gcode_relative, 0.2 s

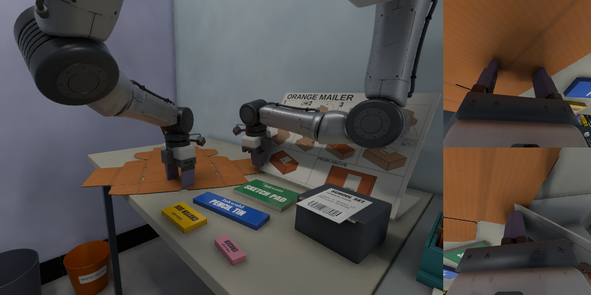R 365 -235 34, 2 -19 -98, 4 -98 19, 0. L 453 22 16, 0 -3 -100, -100 -2 0, 67. Base. Camera -85 368 260, 70 -67 -23, -69 -72 1

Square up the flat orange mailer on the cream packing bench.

T2 G91 G1 X1.4 Y4.8 Z0.0 A0.0 B0.0 C0.0 S67.5
